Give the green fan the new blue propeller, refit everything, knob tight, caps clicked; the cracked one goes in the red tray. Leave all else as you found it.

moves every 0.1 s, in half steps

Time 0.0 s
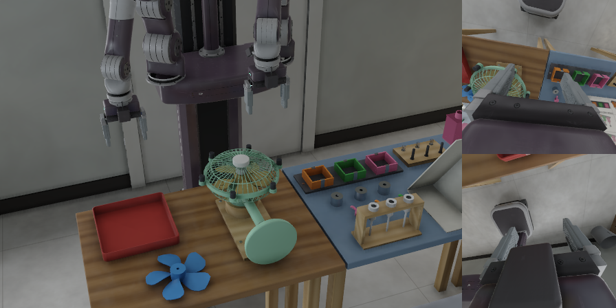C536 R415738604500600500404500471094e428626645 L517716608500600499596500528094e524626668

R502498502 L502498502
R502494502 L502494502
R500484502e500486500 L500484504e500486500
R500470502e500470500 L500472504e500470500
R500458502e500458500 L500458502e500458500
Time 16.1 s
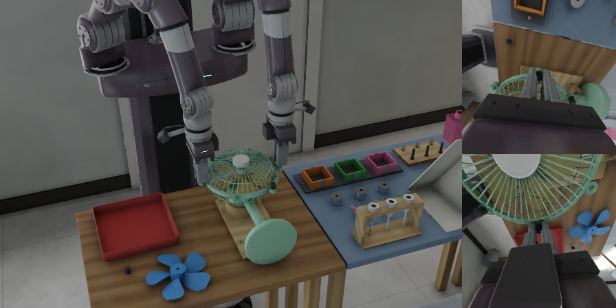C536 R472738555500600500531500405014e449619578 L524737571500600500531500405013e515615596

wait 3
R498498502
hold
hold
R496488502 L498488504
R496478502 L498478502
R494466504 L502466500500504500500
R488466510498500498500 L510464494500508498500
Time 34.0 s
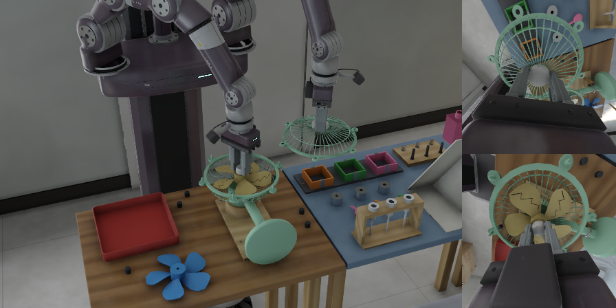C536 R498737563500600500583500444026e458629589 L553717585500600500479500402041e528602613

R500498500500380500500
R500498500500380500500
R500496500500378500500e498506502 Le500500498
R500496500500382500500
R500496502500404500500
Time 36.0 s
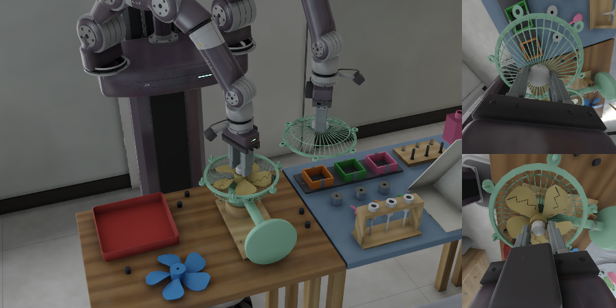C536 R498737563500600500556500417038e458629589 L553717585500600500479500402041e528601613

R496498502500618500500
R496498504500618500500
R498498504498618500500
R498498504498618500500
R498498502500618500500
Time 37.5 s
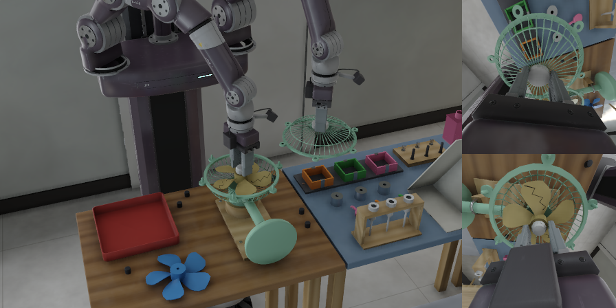C536 R499737564500600500449500586038e458629589 L553717585500600500479500402041e529601613

R498498500500564500500
R498498500500534500500
hold
R498498502
hold
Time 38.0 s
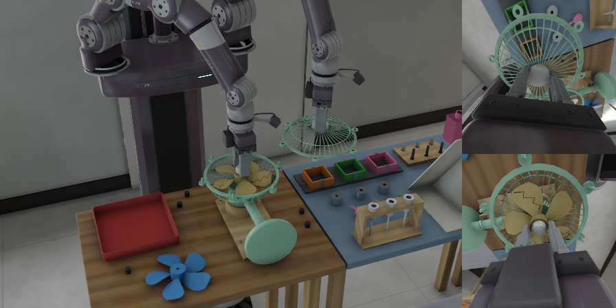C536 R499737563500600500469500595038e458629589 L553717585500600500479500402041e529601613

R498498502498496500462
R498498502498482500500
R498498502500462500500
R496498502500428500500
R496498502500398500500
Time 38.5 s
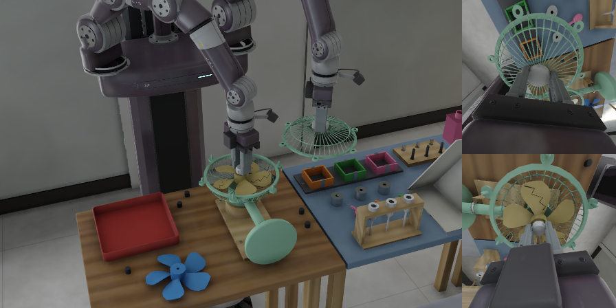C536 R499737564500600500435500576027e458629589 L553717585500600500479500402041e529601613

R496498502502384500500
R496498502502384500500
R496498502502384500500
R496498500500382500500
R496498500500380500500
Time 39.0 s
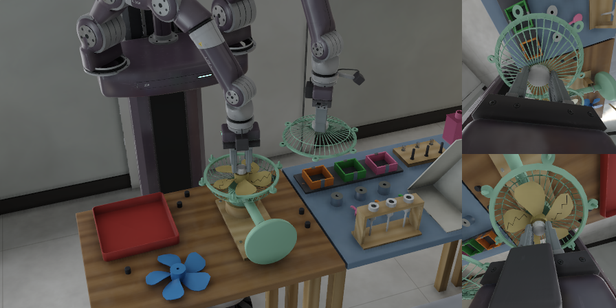C536 R498737564500600500402500480027e458629589 L553717585500600500479500402041e529601613

R496498500500380500500
R496498500500382500500
R496498500500382500500
R496498498500382500500
R498498498500382502500
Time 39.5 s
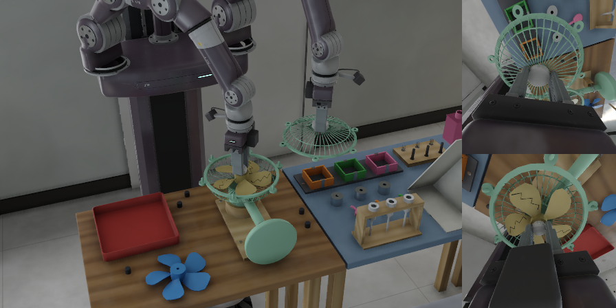C536 R498737563500600499461500408027e458628589 L553717585500600500479500402041e529601613

R498498498500382502500
R498498498502382500500
R498498498502382500500
R500498498502382500500
R500498500500380500500
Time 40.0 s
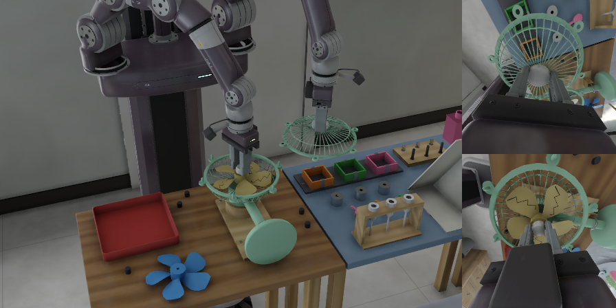C536 R498737563500600500571500430027e458629589 L553717585500600500479500402041e529601613

R500498500500382500500
R500498500500382500500
R500498500500380500500
R500498500500382500500
R500498502500386500500e498508502 Le500500498
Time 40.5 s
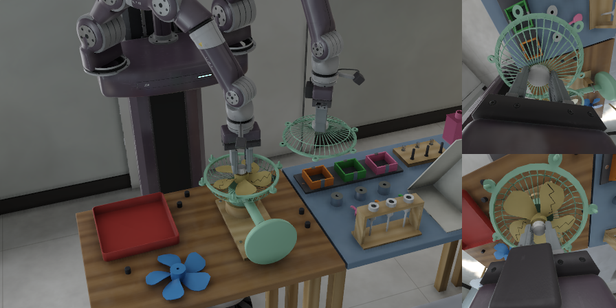C536 R498737563500600500596500529027e458628589 L553717585500600500479500402041e529601613

R500498502500406500500
R500498502500436500500
R498498502500466500500
hold
hold
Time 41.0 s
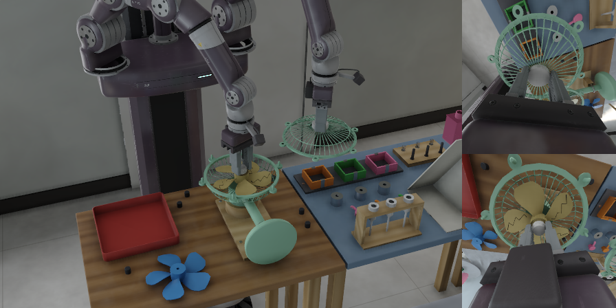C536 R499737563500600500576500564027e458629589 L553718585500600500479500402041e529601613

hold
R498498500500518500511
R498498500500540502500
R498498500500572502500
R498498500500602500500
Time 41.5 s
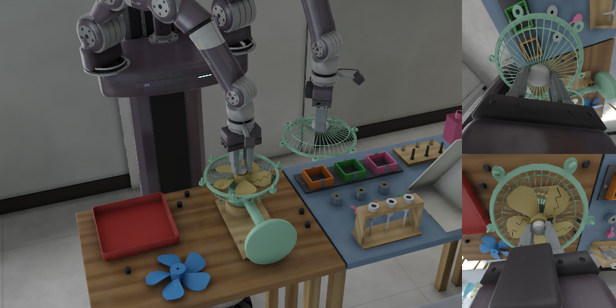C536 R498737563500600500595500531027e458629589 L553717585500600500479500402041e529601613

R496498500498616500500
R496498500498618500500
R496498502500618500500
R496498502500620500500
R496498502500620502500
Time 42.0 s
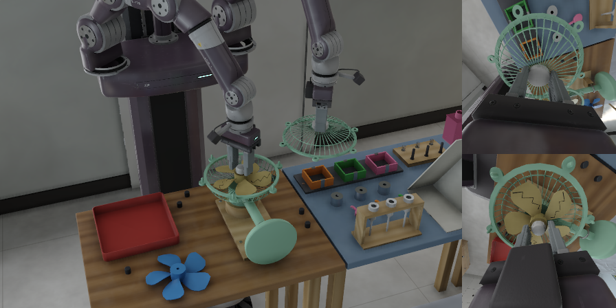C536 R498737563500600500572500431038e458629589 L553717585500600500479500402041e529601613

R496498502500618502500
R496498502498618500500
R496498504498618500500
R498498504500616500500
R498498504500618500500
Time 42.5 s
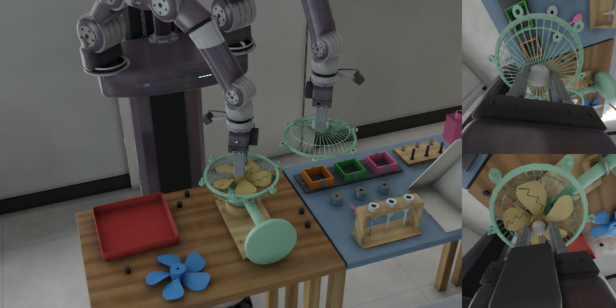C536 R498737563500600500474500403038e458628589 L553717585500600500479500402041e529601613

R498500502500618500500
R498498502498618500500
R498498502498618500500
R500498504500618498500
R500498502500618498500
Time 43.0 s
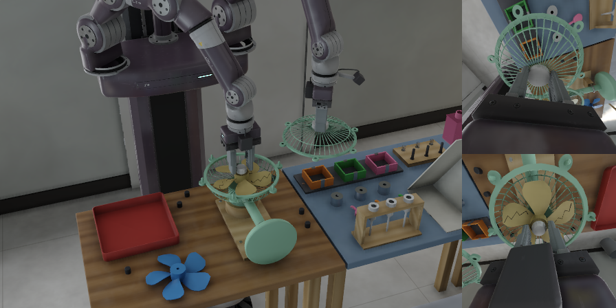C536 R498737564500600500403500478038e458628589 L553717585500600500479500402041e529601613

R500498502500618500500
R498498502500618500500
R500498502498618500500
R500498500498618500500
R500498500500614500500
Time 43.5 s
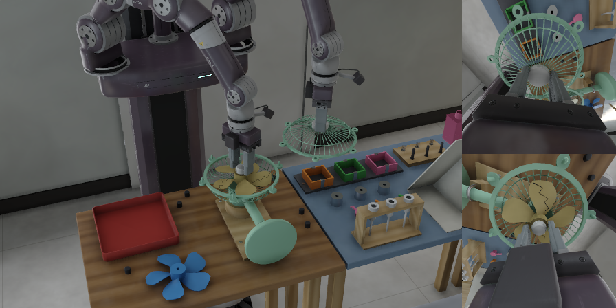C536 R499737564500600500434500575038e459628589 L553717585500600500479500402041e529601613

R498498500500592500500
R498498500498564500500
R498500500498534500500
hold
R498498502
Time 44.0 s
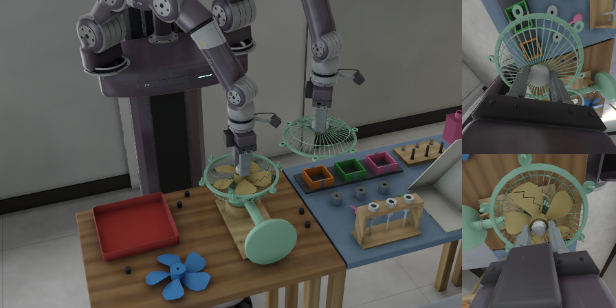C536 R499737563499600500469500595038e459629589 L553717585500600500479500402041e529601613

hold
R498498502500496498462e494506502 Le500500498
R496498502500482498500
R496498502500462500500
R496498502500428500500 L498498502
